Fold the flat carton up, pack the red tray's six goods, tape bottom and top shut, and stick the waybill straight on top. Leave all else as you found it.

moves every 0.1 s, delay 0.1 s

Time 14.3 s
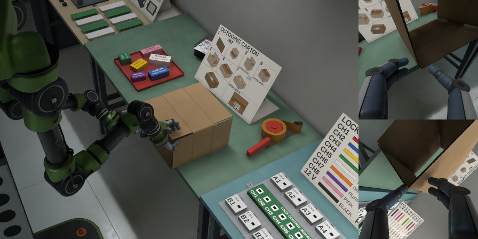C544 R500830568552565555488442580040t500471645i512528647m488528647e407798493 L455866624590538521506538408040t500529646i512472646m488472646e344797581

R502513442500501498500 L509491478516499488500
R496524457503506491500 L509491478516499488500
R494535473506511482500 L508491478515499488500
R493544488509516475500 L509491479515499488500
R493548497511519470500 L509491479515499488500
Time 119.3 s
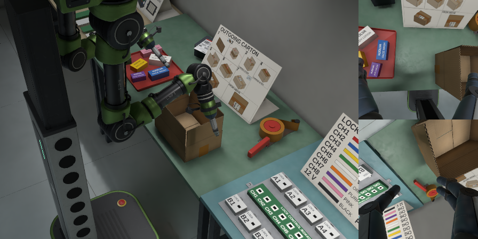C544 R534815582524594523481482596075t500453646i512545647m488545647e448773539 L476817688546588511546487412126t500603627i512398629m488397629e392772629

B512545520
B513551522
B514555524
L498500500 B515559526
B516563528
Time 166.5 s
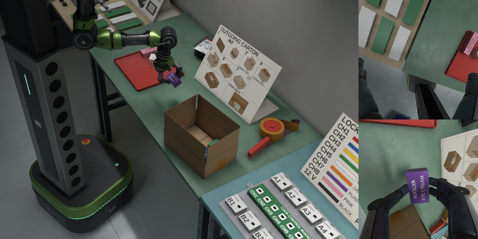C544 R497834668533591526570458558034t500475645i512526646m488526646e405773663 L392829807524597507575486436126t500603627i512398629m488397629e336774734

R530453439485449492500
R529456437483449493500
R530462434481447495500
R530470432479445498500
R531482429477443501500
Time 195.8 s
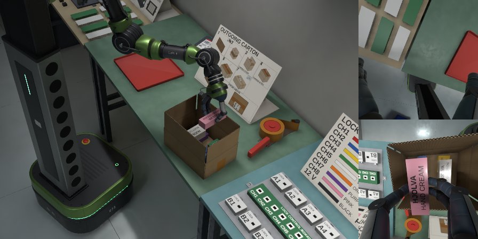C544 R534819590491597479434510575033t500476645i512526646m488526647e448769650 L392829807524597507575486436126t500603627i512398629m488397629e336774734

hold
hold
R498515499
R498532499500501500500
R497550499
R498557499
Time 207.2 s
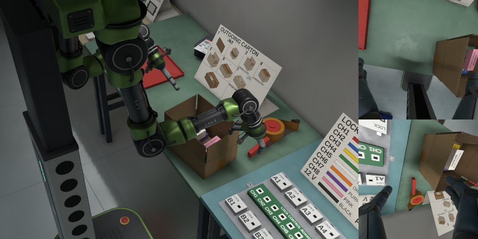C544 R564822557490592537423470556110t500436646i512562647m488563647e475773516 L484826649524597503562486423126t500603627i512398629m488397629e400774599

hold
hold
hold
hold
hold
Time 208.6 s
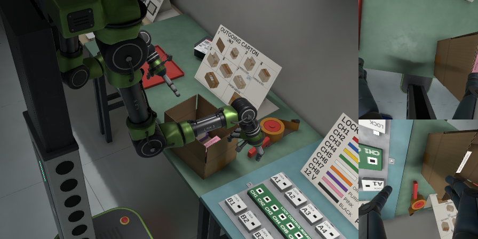C544 R563831558491592537423470556110t500436646i512562647m488563647e474773516 L486834649525597502561486422126t500603627i512398629m488397629e401774600

R490523509500502500500 L507523496
R490515510 L508515492
R486508515 L511508486
R482505520 L515505480
R479507523 L518507476
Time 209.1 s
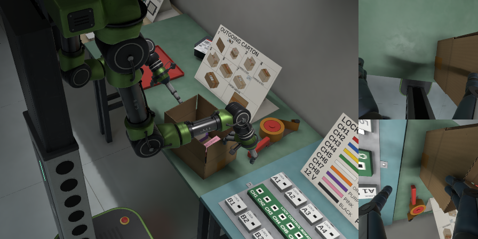C544 R558838564491593537424470558110t500436646i512562647m488562647e472774516 L490841645525597502560486421126t500603627i512398629m488397629e402774602

R478510524 L518510475
R480515522 L517515477
R482519520m500503499 L516519478t500501499
R484522517i500501500m500503499 L514522481
R486524515i500501500m500501500 L512525484t500501499
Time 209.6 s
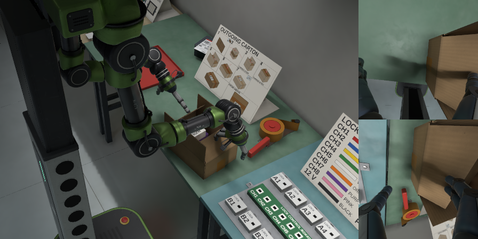C544 R551844573491592537424469558110t500436646i512562647m488563646e470774516 L498848636525597502561485422126t500603627i512398629m488397629e402774603

R489526512 L509527487
R491527509i500502500 L506528490
R494528506 L503529494t500499500
R497524502 L500525497
R501500497499500499500 L496500503
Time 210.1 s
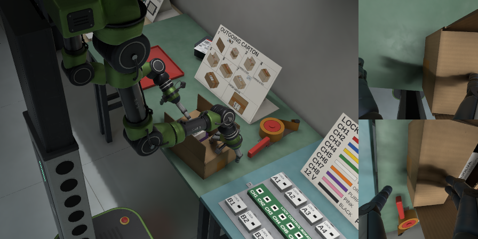C544 R548854576491592537424469557111t500436646i512564647m488563647e472773518 L500857633526597501560485422126t500602627i512398629m488397629e405774606

R505472492 L492471508
R508449489i500499500 L490448511
R509440486500500499500i500497500 L491440510
R507441483504500498500i500497500 L504448497502500502500t500504496
R506446480507501496500 L519460484503499503500t500504497
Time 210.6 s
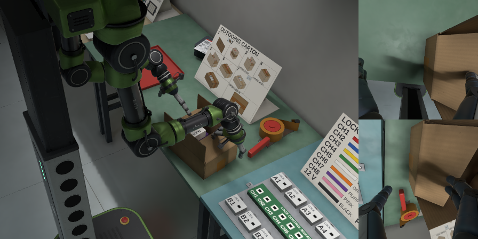C544 R551837572492592538424470557111t500436646i512563646m488563647e469774515 L498841635525597502560486421126t500599629i512398629m488397629e401774603

R503451478509501496500 L532471472504499503500
R498455478511501495500 L537477467504499503500t500503498
R468468487514502493500 L537484466503499503500
R433482497518502491500 L535492467503499503500
R406492505521502490500 L533497468
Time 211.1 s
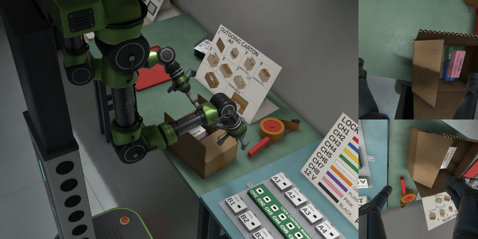C544 R541821566502584555422467553110t500436646i512563646m488563647e453774506 L513833622519598508562494422126t500603627i512398629m488397629e407774607

R396495508522502490500 L531499468503500501500
R403496512522503491500 L530499469502500501500
R414497515521502491500 L530499471502500502500
R429497516519502492500 L528500475502499502500
R441498515516501494500 L524501479
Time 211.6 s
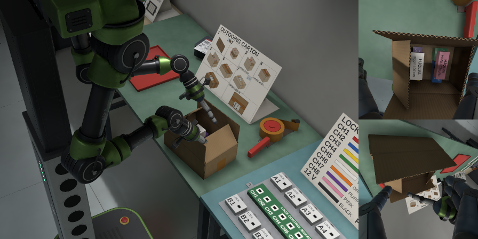C544 R505819573515565575419464547110t500436646i512563646m488563647e431762474 L525833610517598512563499422126t500603627i512398629m488397629e418774608

R449498513514500495500 L520501482502500501500
R453498512513500495500 L518500483501500501500
R464497509510500495500 L512500488
R479497506507500497500 L507499493
hold
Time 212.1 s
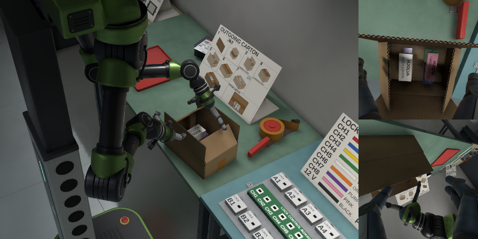C544 R491819577519553583417463543110t500436646i512563646m488563647e453757457 L531833605515598513563501422126t500603627i512398629m488397629e425773608

hold
L498499500
hold
hold
R500502500 L499514500
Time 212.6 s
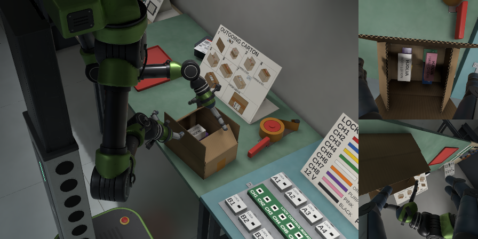C544 R490818577519552583417463542110t500436646i512563646m488563647e454757457 L531833605516598513563500422126t500603627i512398629m488397629e425773608

R501504501500499500500 L498529500500499500500
R502506501 L498541500
R503507502 L498544500500498500500
R502507502500499500500 L498542501
R503507502 L497540501
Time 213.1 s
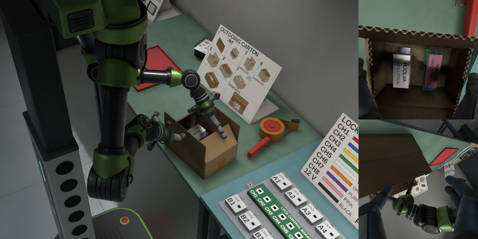C544 R492821578518552584417463541110t500436646i512563646m488563647e451758458 L531847605515598513564501423126t500604626i512398629m488396627e428772608

R502507502500499500500 L497534500500499499500
R503507502 L497528500m500503502
R503507503 L497520500t500497503m500504503
R503507504 L496514501t500496504m500504503
R506505506 Lt500495504m500504503
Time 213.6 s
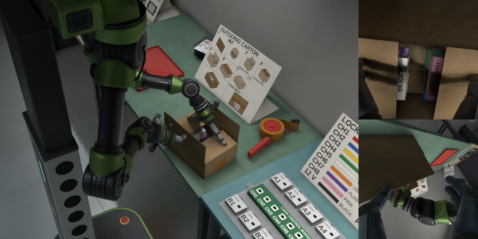C544 R493824578517552584417462541110t500436646i512563646m488563647e449759461 L531856605516598514565500424126t500606624i512397628m488397628e430772608

R509503509 Lt500494505
R515502514
R521502519 Lt500495504
R525506521 Lt500495504m500504503
R525510522
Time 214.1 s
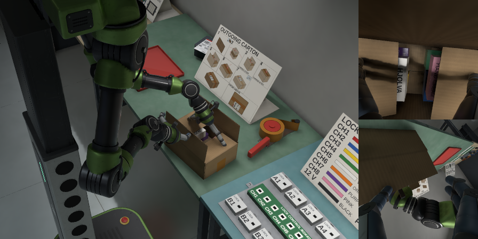C544 R500826584518552584417462541109t500437646i512563646m488563647e445763469 L531856604517598513565500424126t500603626i512397628m488396628e430772608

R523516521
R521521520 Lm500505503
R518525517
R514528514t500498499 Lm500505503
R510530511 Lt500495503m500504503
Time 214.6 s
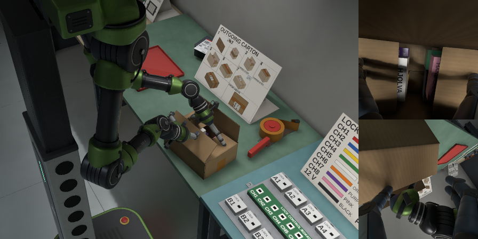C544 R508834591518552584416463541109t500437646i512563646m488563647e445768480 L531856604516598514565500424126t500603627i512397628m488398629e430772608

R507532508 L497504501
R504532504 L498491502
R501530501 L498476502t500499501
R499522499t500498500 L500462503t500502499
R496511497 L502454503501500500500t500504498m500501501
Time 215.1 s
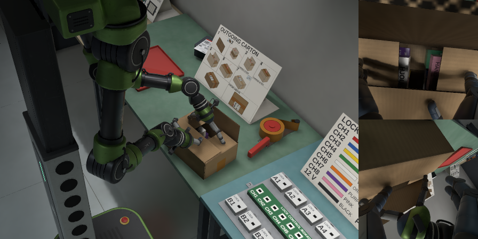C544 R510843593519551584416464541109t500438646i512563646m488563647e447770486 L531848605516598513565500424126t500600630i512397628m488401631e428772608

R488494491 L508447507502500499500t500504497m500498498
R479481483 L514445513503500498500m500497498
R470478476t500497499 L521450519503501497500
R463485473 L527459523503502497500
R456504471 L532474527502504498500
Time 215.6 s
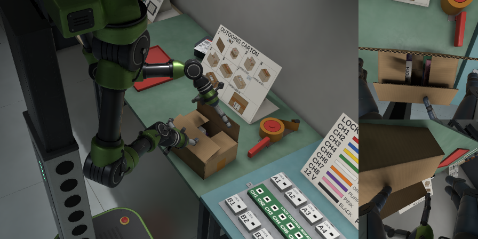C544 R502838587518552583416463541112t500434645i512563646m488563647e446766476 L538830611519597516564500423126t500603627i512397628m488398629e430772609

R455518472 L535486529501505500500
R467518479t500502501 L526494523
R482511489 L515498513
hold
hold
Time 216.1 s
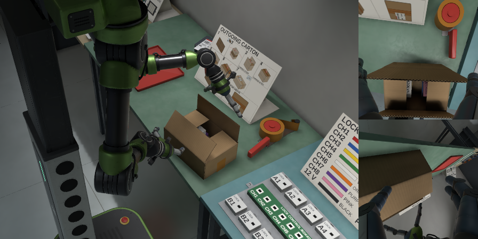C544 R491843580518552584417462541111t500435646i512563646m488563647e455763467 L548827618519597516560501420126t500603627i512397628m488398629e440768612

hold
L498499500
hold
R500501500 L500501500
R503506504 L499509500
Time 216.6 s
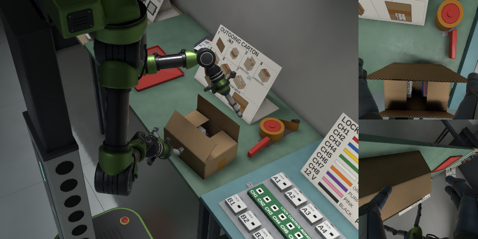C544 R490843579517552584417462541110t500436646i512563646m488563647e455763467 L548827618519597516560501420126t500603627i512397628m488398629e440768612

R506512507 L497517499
R506514509 L494520497
R505512507 L493518495500501499500
R503507505 L491512493
L489506491
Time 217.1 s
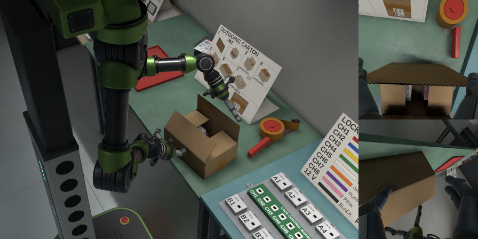C544 R493848582517552584417462541110t500436646i512563646m488563647e453766472 L546833617520597516560501420126t500603627i512397628m488398629e439769611

R500501500 L484502487
L478500482501499500500
L474504479
L473508478
L474514479500499501500m500500499
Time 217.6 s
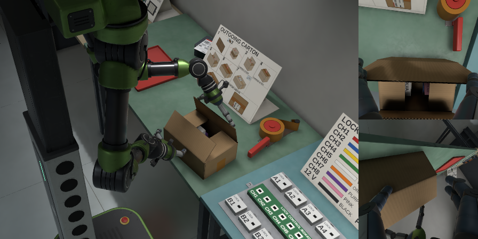C544 R493848582518552584417462541110t500436646i512563646m488563647e453766472 L538835611520596517560501420126t500603627i512397628m488398629e431772609

L476519480500498501500t500501499
L478523482
L482526484500497500500m500498499
R497497499 L485530487m500498498
R494494497 L488532491499496499500
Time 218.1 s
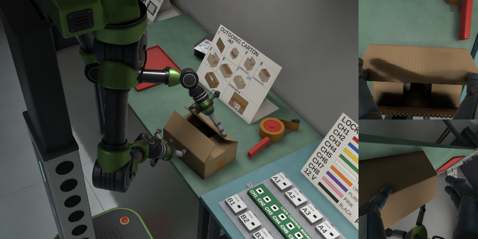C544 R493848582518552584417462541110t500436646i512563646m488563647e453766472 L531843604519597518562502422126t500603626i512397628m488397628e424773607

R491491493 L492534495
R488488489 L495533498499496499500
R485486488 L497524499
R487484486 L499510501
R498477480 L504482504500501499500t500499500
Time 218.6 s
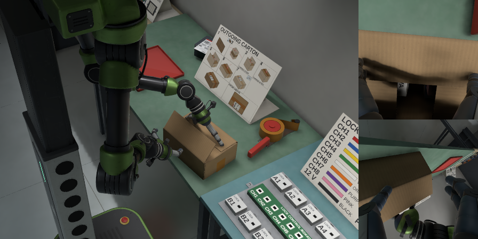C544 R488843577518552584417463541110t500436646i512563646m488563647e457763466 L529853603519597518565502424126t500604626i512397628m488398628e425773607

R511471473 L508458508500503500500
R519467470 L507442511m500499499
R521467470 L502439512500503500500t500503498
R519470473 L495445511
R516473477 L491454509
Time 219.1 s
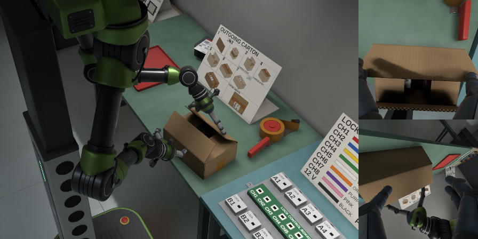C544 R495832567517553583417462541110t500436646i512563646m488563647e434755460 L531834606519597517562502421126t500603627i512397628m488398629e423773608

R515477480 L488462508m500499499
R514480482 L489467507
R513483485 L490473506
R508488491 L493483504
hold
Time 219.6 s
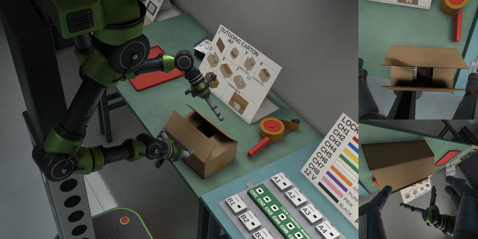C544 R500824559518552584417462541110t500436646i512563646m488563647e410752477 L527821609520597517562502421126t500603627i512397628m488399629e419774608

hold
R500500499
hold
hold
hold
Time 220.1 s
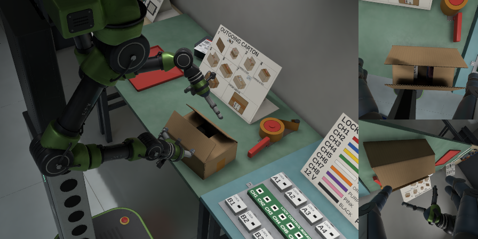C544 R501823559518552584417463541110t500436646i512563646m488563647e409752478 L526820609519597517562502421126t500603627i512397628m488399629e419774608

R509498502503507505500t500503500i500496500m500497500 L502495506506509498500t500496503i500504503m500504503
R520497503506514511500t500511500i500487500m500489500 L504490513512519496500t500487509i500513508m500513508
R532495504509520517500t500511500m500489500 L507484519519530493500i500513508m500513509
R538494505512524520500t500511500i500487501m500489500 L509480521523537491500t500489507i500511507m500512507
R541493505513526521500t500511500i500487501m500489500 L510478521525541491500t500491506i500510506m500509506
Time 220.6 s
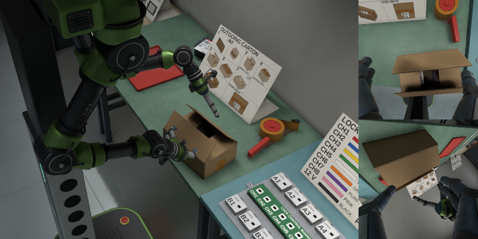C544 R509822560526547584433446551088t500447646i512550646m488553647e412756484 L529816614532591527538513409126t500591635i512410637m488411637e419774608

R542493505513526522500t500511500i500488500m500489500 L511477521526542491500t500488508i500513508m500514508
R541493504513526522500t500511500i500489500m500488500 L511476520527542491500t500489507i500512507m500512507
R540493505512525521500t500511500i500495500m500488500 L511476519527542491500t500489506i500511506m500511505
R539493505512525520500t500505500i500495500m500495500 L510476519528542492500t500489504i500510504m500510503
R538493506512525520500t500505500m500495500 L509477519528542493500t500490502i500509502m500510501
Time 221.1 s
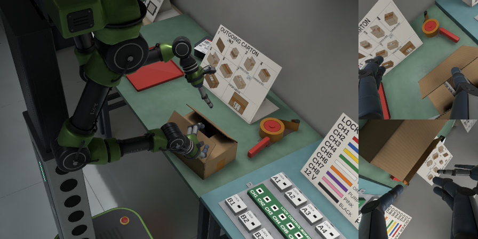C544 R527819562543542580473421556057t500462646i512537647m488537647e421763492 L534806623561573530486547413126t500575645i512426646m488427646e419774609

R537494508512525520500t500504499i500495499m500497499 L508477520529542493500t500487501i500514501m500514501
R536494509511525520500t500502500i500499500m500497500 L508477520529541494500t500488500i500512500m500511500
R535494510511525520500m500499500 L507478520529541495500t500496500i500504500m500505500
R534494511510525521500 L507477520530541495500t500496500i500503500m500503500
R533494512510525521500 L506477520531541496500i500502500m500503500
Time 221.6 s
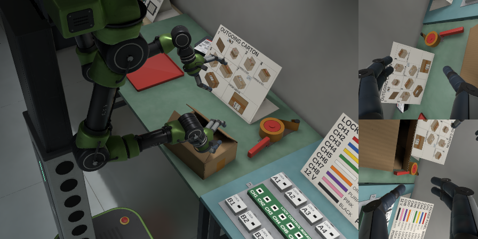C544 R542817565558544569516411543053t500465646i512534647m488534647e435770498 L539797631581557514452578459104t500562646i512439647m488441647e421773610

R532493513510525522500 L506477520531541496500t500489501i500509501m500509501
R531493514509526522500 L506476520531540497500t500498500i500501500m500502500
R530493514509526523500 L506476521531540497500t500501500m500498500
R528493515508526523500 L506475520531540497500t500504499
R527494515507526523500 L506475520532540498500
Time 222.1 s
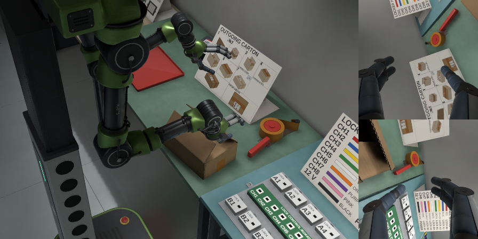C544 R556815570565555552555418518053t500465646i512534647m488534647e452774506 L542787639585551488452584525098t500558646i512442647m488443647e426772614

R526494515506525523500 L505475520532540499500
R526494515506525524500 L505475519532540499500
R526494514505526524500 L505475519532539499500
R526493514504526523500 L504475518532539500500
R526493514502526523500 L504475518533539500500
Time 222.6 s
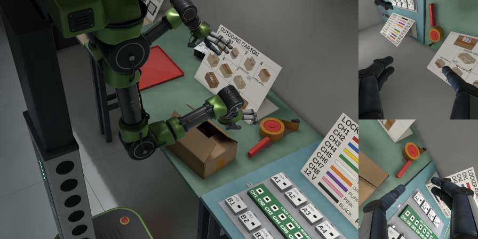C544 R567813576560572534579441486053t500465646i512534647m488534647e471774516 L545777646573560467484561578100t500559646i512442647m488442647e435770619

R526493514501526523500 L504475518533539501500
R526492514500527523500 L504475519533539501500
R525491513500527522500 L504475520533538501500
R522490512499525520500 L503476520531535501500
R517490510499521517500 L503478518527529501500
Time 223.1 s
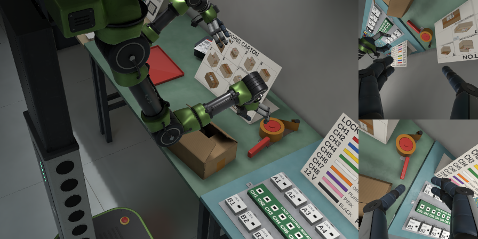C544 R578811581543589515583467454053t500465646i512534647m488534647e492768526 L546768654553577464533520592100t500559646i512442647m488442647e444765625

R510492507499514511500 L501485512518519501500
R504495503 L500492506510510500500
hold
hold
R499499499500500500500 L498499499
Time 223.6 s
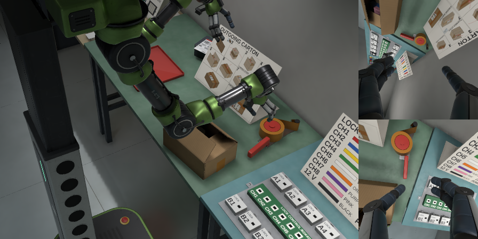C544 R580809583536593510579475445053t500465646i512534647m488534647e498765529 L547764657547583469548505587100t500559646i512442647m488442647e447764627

hold
hold
hold
hold
hold
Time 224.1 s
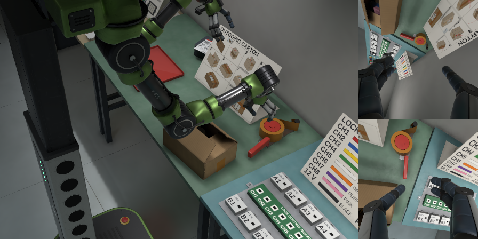C544 R581809583536593509579475445053t500465646i512534647m488534647e498765529 L547764658547583469548505587100t500559646i512442647m488442647e447764627

B500501500
B504506496
B510515490
B518526483
L500502505 B524536478
B529544473
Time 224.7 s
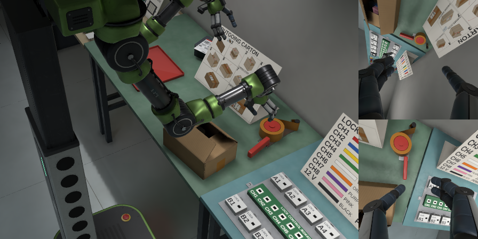C544 R582809585536593509577475442053t500465646i512534647m488534647e498765538 L552763660546583468551505586100t500559646i512442647m488442647e452763638

B533549469
B536552467
B536552466
B534550467
B532546470
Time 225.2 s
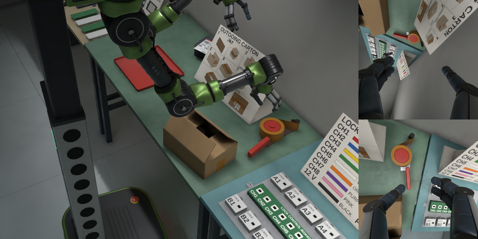C544 R591809601537593503569475432053t500465646i512534647m488534647e500765561 L570764680541583461562506578100t500559646i512442647m488442647e466764665

B527540475
B521531480
B514521486
L497497495 B507511493
hold
